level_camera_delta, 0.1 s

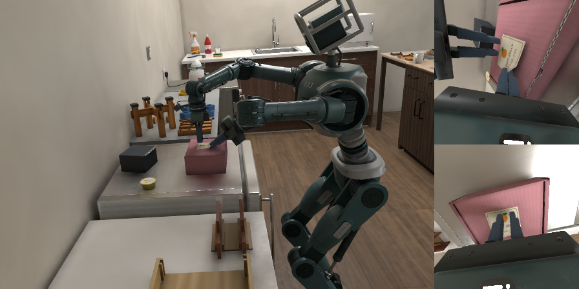R -107 513 1446, 0 100 -1, 6 1 100, 15. L -53 524 1404, -83 56 5, 56 83 -4, 0. Base. Camera 671, -3 35 94, 100 7 0

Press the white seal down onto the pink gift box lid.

R498510498 L500500500500500500501 B500500500
